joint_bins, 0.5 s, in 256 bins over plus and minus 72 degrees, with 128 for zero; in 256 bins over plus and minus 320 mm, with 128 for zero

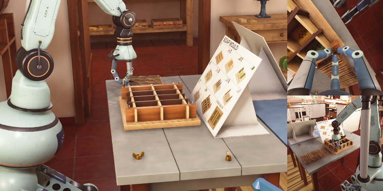R joints -22 1 127 -7 44 -85, 299 118 100, -3 -3 -100, -38 92 -1, 10, tips 0 -13 146, 13 8 146, -9 6 146. Torso joints 159. Base. Camera 209 -1676 622, 9 95 -31, 99 -10 -3

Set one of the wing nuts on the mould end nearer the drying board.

128 130 129 128 125 128 0 128 128 128 128 128 128 128 128 128 128 128 128 128
